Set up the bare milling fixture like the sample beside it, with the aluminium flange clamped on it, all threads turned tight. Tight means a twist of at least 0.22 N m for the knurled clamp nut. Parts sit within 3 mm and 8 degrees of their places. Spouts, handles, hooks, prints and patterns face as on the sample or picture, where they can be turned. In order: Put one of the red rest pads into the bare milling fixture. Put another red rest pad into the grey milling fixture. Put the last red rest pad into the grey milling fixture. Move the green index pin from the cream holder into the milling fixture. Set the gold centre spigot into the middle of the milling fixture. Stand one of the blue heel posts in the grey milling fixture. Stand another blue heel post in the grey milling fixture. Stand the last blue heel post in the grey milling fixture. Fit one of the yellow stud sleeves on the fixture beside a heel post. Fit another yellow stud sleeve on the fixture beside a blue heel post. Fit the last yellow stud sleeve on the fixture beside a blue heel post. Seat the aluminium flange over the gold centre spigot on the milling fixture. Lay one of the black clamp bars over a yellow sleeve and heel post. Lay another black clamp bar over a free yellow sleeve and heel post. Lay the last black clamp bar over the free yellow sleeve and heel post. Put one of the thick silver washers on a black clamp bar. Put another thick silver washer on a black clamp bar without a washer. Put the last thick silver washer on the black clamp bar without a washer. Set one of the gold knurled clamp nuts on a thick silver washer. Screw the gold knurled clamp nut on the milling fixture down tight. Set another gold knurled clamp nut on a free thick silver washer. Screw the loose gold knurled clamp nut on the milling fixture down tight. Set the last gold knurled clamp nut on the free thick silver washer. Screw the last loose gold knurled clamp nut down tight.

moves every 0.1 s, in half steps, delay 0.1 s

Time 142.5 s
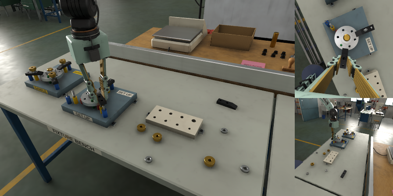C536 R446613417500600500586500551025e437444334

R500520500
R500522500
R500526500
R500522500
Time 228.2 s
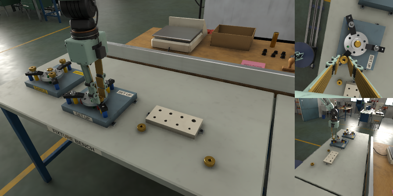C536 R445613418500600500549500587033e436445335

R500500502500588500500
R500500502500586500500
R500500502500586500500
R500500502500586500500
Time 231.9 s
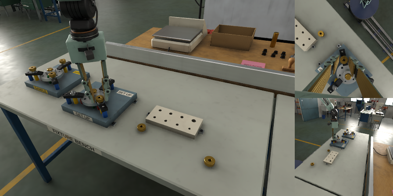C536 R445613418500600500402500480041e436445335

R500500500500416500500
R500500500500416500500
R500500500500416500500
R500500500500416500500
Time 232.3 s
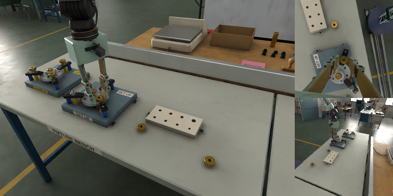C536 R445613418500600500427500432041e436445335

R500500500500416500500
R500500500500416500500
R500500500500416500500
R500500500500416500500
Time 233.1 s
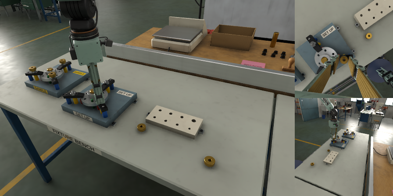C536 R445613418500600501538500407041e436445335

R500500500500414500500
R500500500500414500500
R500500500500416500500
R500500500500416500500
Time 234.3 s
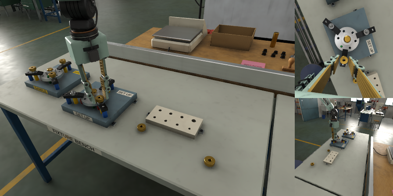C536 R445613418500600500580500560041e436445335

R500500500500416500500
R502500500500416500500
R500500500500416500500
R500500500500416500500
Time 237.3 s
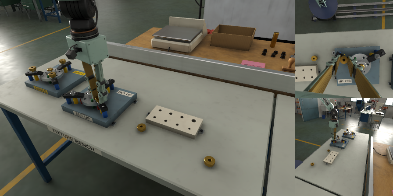C536 R445613418500600500429500570032e436445335

R500500500500586500500
R500500500500586500500
R500500500500586500500
R500500500500586500500
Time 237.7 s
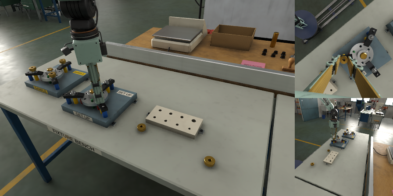C536 R445613418500600500483500598032e436445335

R500500500500586500500
R500500500500586500500
R500500500500586500500
R500500500500586500500
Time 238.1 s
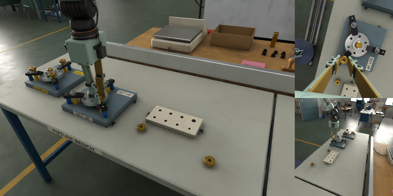C536 R445613418500600500543500590032e436445335

R500500500500586500500
R500500500500586500500
R500500500500586500500
R500500500500586500500
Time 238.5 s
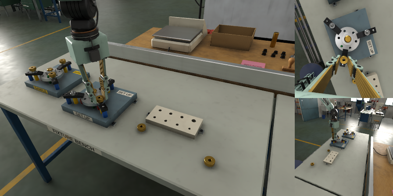C536 R445613418500600500587500549032e436445335

R500500500500586500500
R500500500500586500500
R500500500500586500500
R500502500500586500500
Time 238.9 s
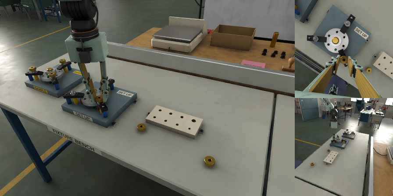C536 R445613418500600500599500490032e436445335

R500502500500586500500
R500502500500586500500
R500502500500586500500
R500502500500586500500
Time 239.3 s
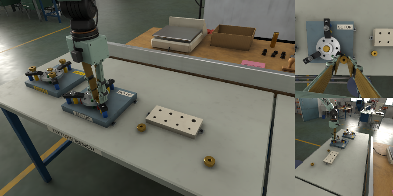C536 R445613418500600500575500434032e436445335

R500502500500586500500
R500502500500586500500
R500502500500586500500
R500502500500586500500
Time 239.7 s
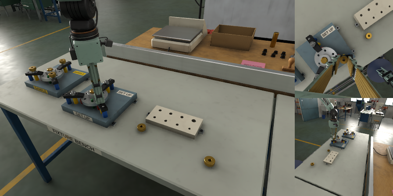C536 R445613418500600501523500403032e436445335

R500502500500586500500
R500502500500586502500
R500502500500586502500
R500502500500586500500
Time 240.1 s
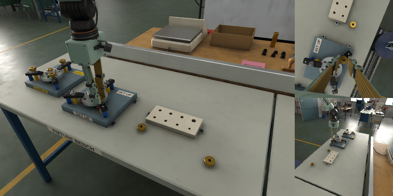C536 R445613418500600501463500407032e436445335

R500502500498586500500
R500502500498586500500
R500502500500586502500
R500502500500586502500
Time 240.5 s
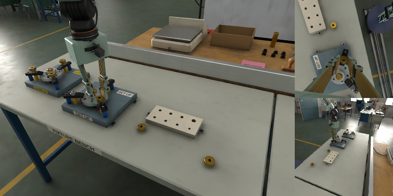C536 R445613418500600500416500446032e436445335

R500502500500580500510
R500502500500552500508
hold
hold
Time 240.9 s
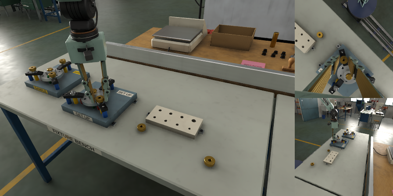C536 R445614418500600500401500489043e436445335

hold
hold
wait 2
R500498500500486500500
R500498500500470500500
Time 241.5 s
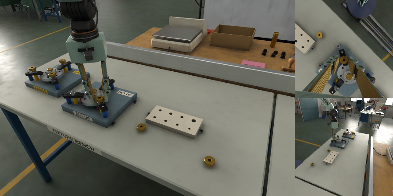C536 R445614418500600500401500489041e436445335

R500498500500446500500
R500500500500428500500
R500500500500418500500
R500500500500416500500
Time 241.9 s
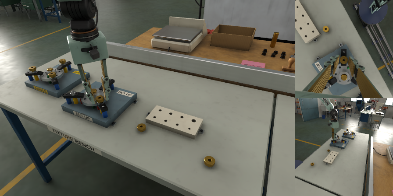C536 R445613418500600500410500456041e436445335

R500500500500416500500
R500500500500416500500
R500500500500416500500
R500500500500416500500
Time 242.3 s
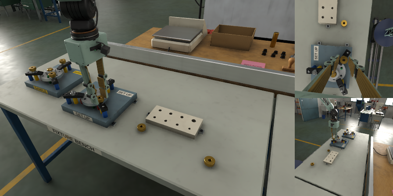C536 R445613418500600500451500413041e436445335

R500500500500416500500
R500500500500416500500
R500500500500416500500
R500500500500416500500
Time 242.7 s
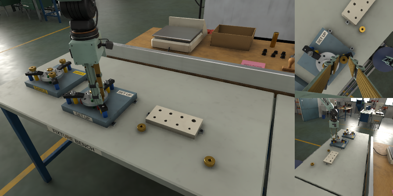C536 R445613418500600500510500400041e436445335

R500500500500416500500
R500500500500416500500
R500500500500416500500
R500500500500416500500
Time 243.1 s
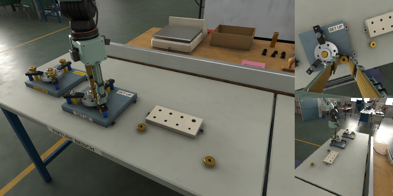C536 R445613418500600500564500423041e436445335

R500500500500416500500
R500500500500416500500
R500500500500416500500
R500500500500416500500
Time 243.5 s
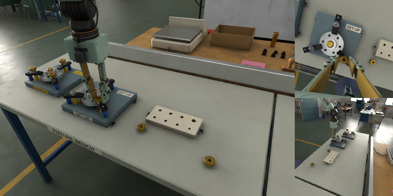C536 R445613418500600500596500473041e436445335

R500500500500416500500
R500500500500416500500
R500500500500416500500
R500500500500416500500
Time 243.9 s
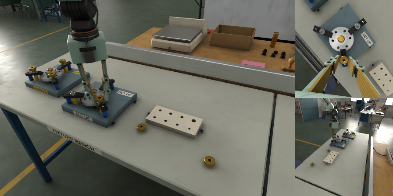C536 R445613418500600500594500533041e436445335

R500500500500416500500
R500500502500416500500
R500500502500416500500
R500500500500416500500
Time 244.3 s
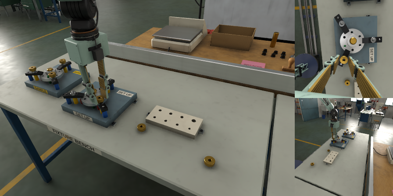C536 R445613418500600500559500581041e436445335

R500500500502416500500
R500500500502416500500
R500500500500416500500
R500500500500416500500
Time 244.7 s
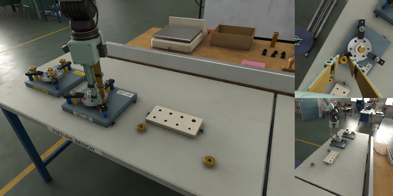C536 R445613418500600500503500600041e436445335

R500500500500416500500
R500500498500416500500
R500500500500416500500
R500500500500416500500
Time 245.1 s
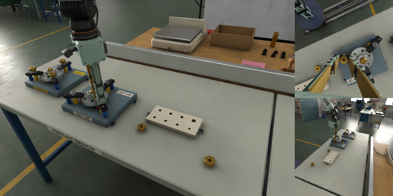C536 R445613418500600500446500584041e436445335

R500500500500416500500
R500500500500422500500
R500500500500450500500
R500500500500480500500
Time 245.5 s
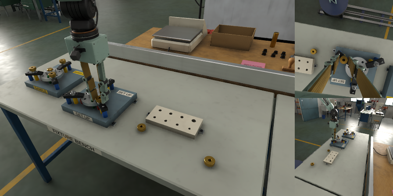C536 R445613418500600500408500539041e436445335

hold
R500500500500502500478
hold
hold
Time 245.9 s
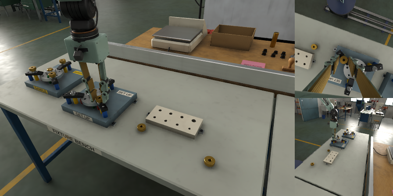C536 R445613418500600500405500531040e436445335

hold
hold
hold
R500500500500532500500
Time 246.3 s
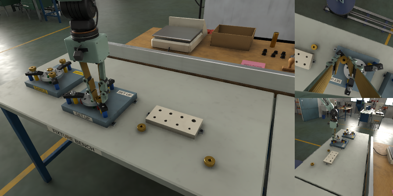C536 R445613418500600500405500531032e436445335

R500500500500564500500
R500500500500582500500
R500500500500582500500
R500500500500582500500
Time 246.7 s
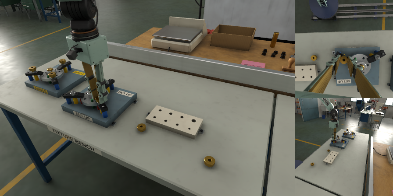C536 R445613418500600500427500569032e436445335

R500500500500582500500
R500500500500582500500
R500500500500580500500
R500500500500580500500
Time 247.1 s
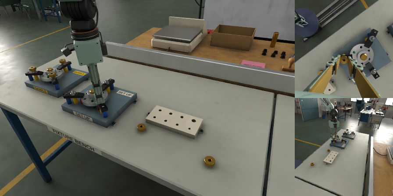C536 R445613418500600500478500597032e436445335

R500500500500582500500
R500500500500582500500
R500500500500582500500
R500500500500582500500
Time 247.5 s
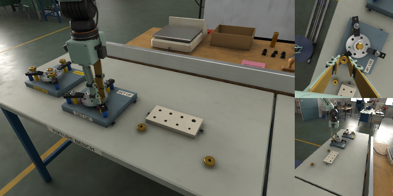C536 R445613418500600500535500594032e436445335

R500500500500582500500
R500500500500582500500
R500500500500582500500
R500500500500582500500
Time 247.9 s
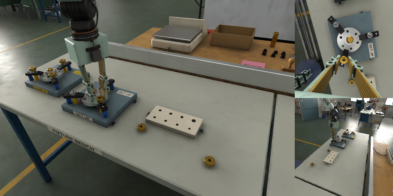C536 R445613418500600500581500559032e436445335

R500500500500582500500
R500500500500582500500
R500502500500580500500
R500502500500580500500
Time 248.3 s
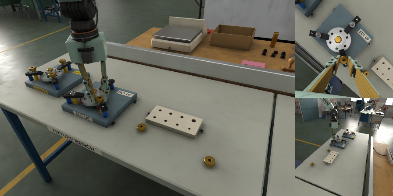C536 R445613418500600500600500504032e436445335

R500502500500582500500
R500502500500582500500
R500502500500582500500
R500502500500582500500
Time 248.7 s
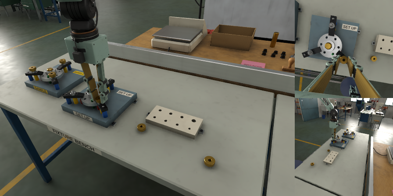C536 R445613418500600500586500448032e436445335

R500502500500582500500
R500502500500582502500
R500502500500582502500
R500502500500582500500
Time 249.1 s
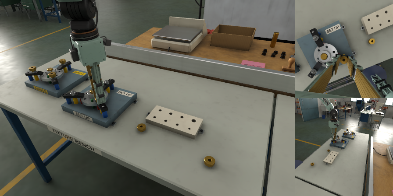C536 R445614418500600500543500410032e436445335

R500502500500578500500
R500502500500562500500
R500502500500544502500
R498502500500536500500
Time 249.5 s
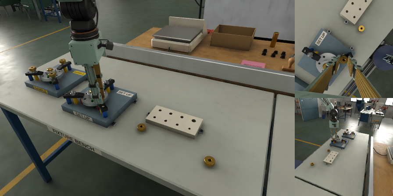C536 R445614418500600500494500400032e436445335

R500502500500534500500
R500502500500532500500
R500502500500532500500
R500500502500534500500
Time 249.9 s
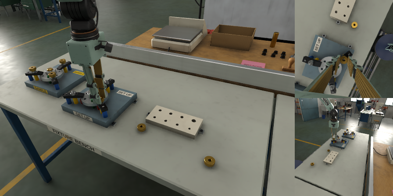C536 R445614418500600500472500404032e436445335

R500500500500532500500
R500500500500526500500
R500500500500520500500
R500500500500516500500
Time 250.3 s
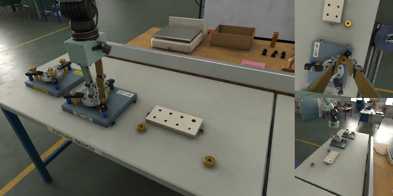C536 R445614418500600500454500411032e436445335

R500500500500496500500
hold
hold
hold
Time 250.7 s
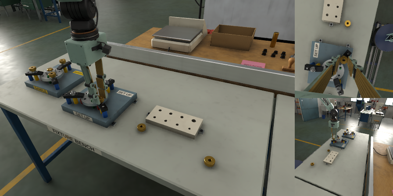C536 R445614418500600500455500411032e436445335

hold
R500500500500506500500
R500500500500512500500
R500500500500512500500
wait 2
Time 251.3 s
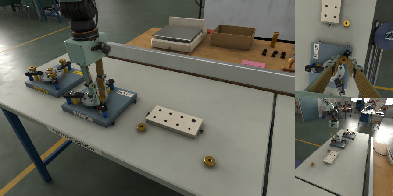C536 R445614418500600500451500413032e436445335

R500500500500520500500
R500500500500536500500
R500500500500542500500
R500500500500542500500
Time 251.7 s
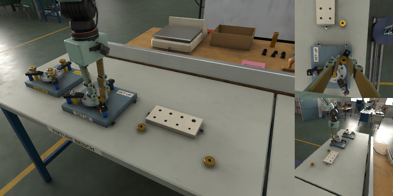C536 R445614418500600500438500421033e436445335

R500500500500540500500
R500500500500540500500
R500500500500540500500
R500500500500538500500
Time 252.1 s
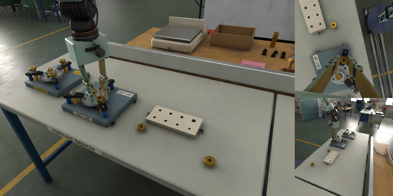C536 R445614418500600500419500442032e436445335

R500500500500526500500
hold
hold
R500500500500502500510
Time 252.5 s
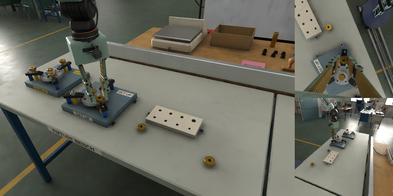C536 R445614418500600500412500453033e436446335

R500500500500502500509
hold
hold
R500498500
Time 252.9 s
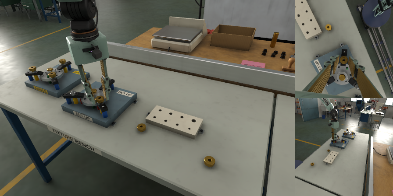C536 R445614418500600500411500454042e436446335

R500484500
R502470498500498500500
R518462488500486500500
R540466478500470500500
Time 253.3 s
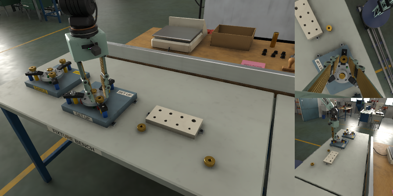C536 R446610418500600500412500452042e436444334

R567478459500450500500
R585490446500436500500
R596500441498432500500
R596504441498432500500
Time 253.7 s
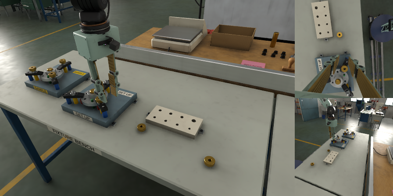C536 R460606409500600501435501424042e443438327

R594508441498432500500
R594508441498430498507
R593514443498430498500
R591514443498432498500
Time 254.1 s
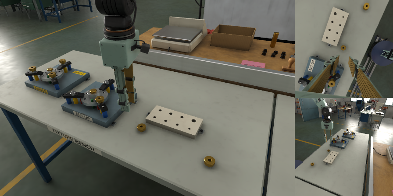C536 R479607397499600501479501402048e454436321

R593516443498432498500
R591516443498432498500
R591518443498432498500
R591520443499432496500
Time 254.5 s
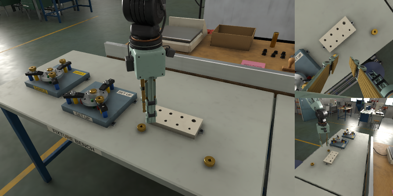C536 R498611385498600501527501404049e466435316

R591520443499432496500
R591522443498432498500
R591524445498432498500
R591528445498432498500
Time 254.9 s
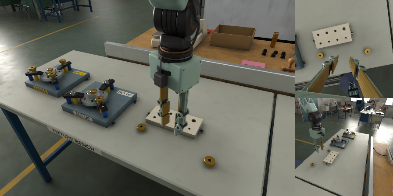C536 R516615373498600501569502428049e478436311

R589528444499434496500
R591532445499434496500
R585536448499436496500
R571540456498446498500
